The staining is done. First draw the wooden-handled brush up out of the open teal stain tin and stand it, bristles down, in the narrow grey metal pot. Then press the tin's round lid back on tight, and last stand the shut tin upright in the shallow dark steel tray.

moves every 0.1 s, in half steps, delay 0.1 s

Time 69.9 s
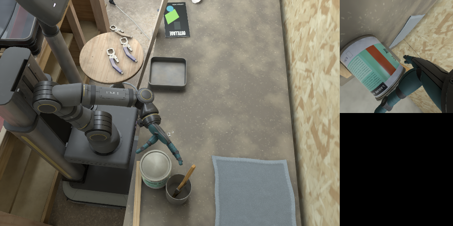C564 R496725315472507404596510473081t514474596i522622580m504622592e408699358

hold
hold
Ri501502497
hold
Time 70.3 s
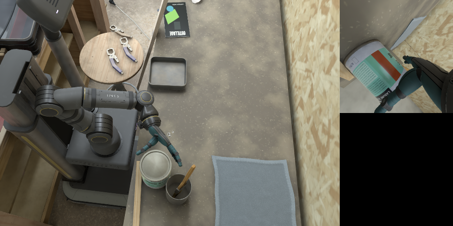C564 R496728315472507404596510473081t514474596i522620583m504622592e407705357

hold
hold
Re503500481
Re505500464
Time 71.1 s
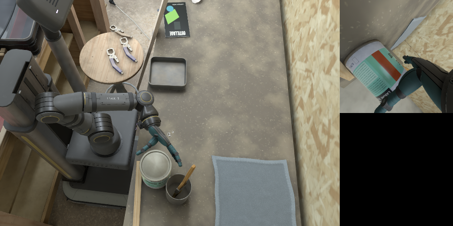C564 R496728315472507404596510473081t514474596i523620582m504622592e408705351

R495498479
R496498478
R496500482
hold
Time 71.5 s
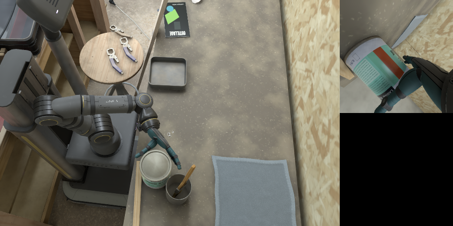C564 R495728312472507404596509473081t514474596i523620582m504622592e407705349

R500500496
Ri500502497
hold
hold
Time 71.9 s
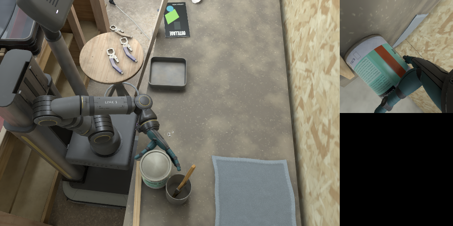C564 R494728311472507404596510473081t514474596i523620582m504622592e407706349

Rt499505503m500490507
Rt499513507m500485510
Rt498517508m499484510
Rt499517506m500484508
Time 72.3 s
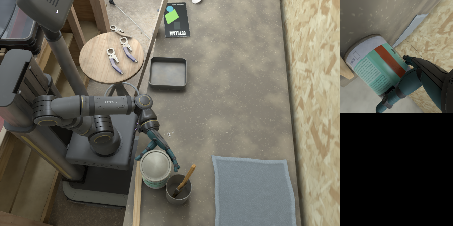C564 R495728311472507404596510473081t513482600i523620582m504611600e407706349

Rt500514503m500487505
Rt498508501m500490503
Rt501506501m500488503
Rm500488504
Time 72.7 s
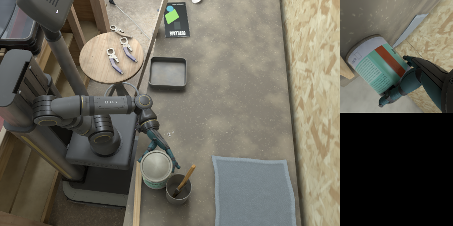C564 R494728311472507404596509473081t513490602i523620582m503602604e407706349

Rt499506502
hold
hold
hold
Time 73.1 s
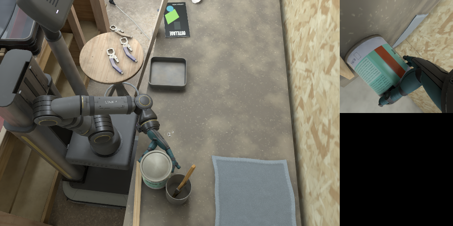C564 R495728311472507404596510473081t514490602i523620582m503601604e407706349

hold
hold
R499498497
hold
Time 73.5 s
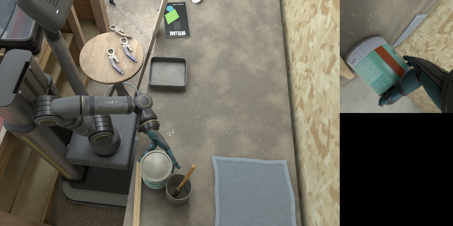C564 R495728311472507404596509473081t514490602i523620582m503601604e407706349

hold
hold
hold
Rt502490497m500491501
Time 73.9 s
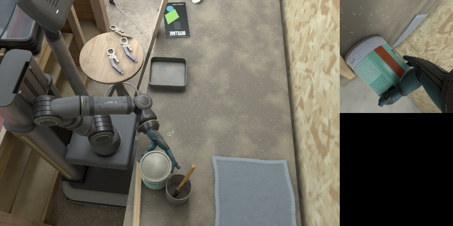C564 R494728311472507404596510473081t514490602i523621582m503600605e407706349

Rt502491498m500491502
Rt504494498m500493501
Rt507501501
Rt500497499m500495501
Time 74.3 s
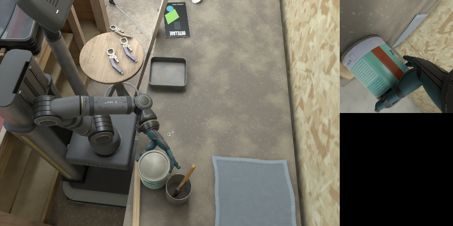C564 R494728311472507404596510473081t517481600i523621581m504595605e407706349

Rt491498499m500494501
Rt481500498m500493501
Rt482501498
Rt484504498m500494501
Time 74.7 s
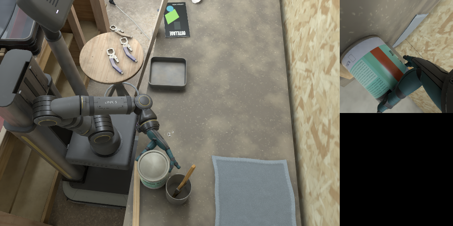C564 R494728311472507404596510473081t508481599i523621581m504593605e407706349

Rt491506500m499493500
Rt500507503m499491501
Rt514505504m498491500
R503500499t516505504m497491500
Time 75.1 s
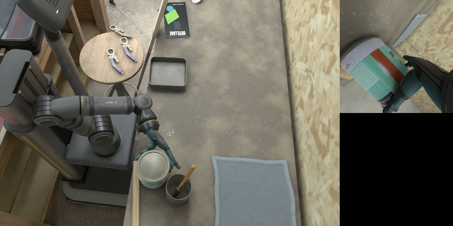C564 R494728311472507404596509473081t502481598i523621581m503593605e407706349

hold
R503496499
R503490499e502500492
R505482498
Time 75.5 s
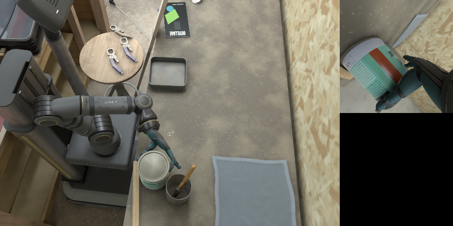C564 R495728311472507404596510473081t515482600i523621581m500592604e407706349

R507478499
R509476500
R509476500t497501501i500501499
R508480502t493499500
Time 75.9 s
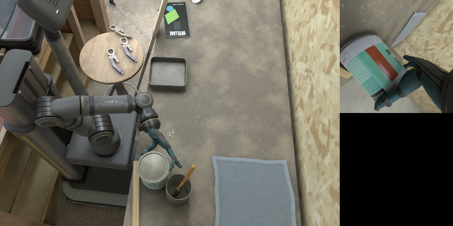C564 R495724311472507404596510473081t519482600i523621581m501590604e407706348

Rt489498498
Rt485501499m499494500
R503494499t482505500
Rt488507502i500499501
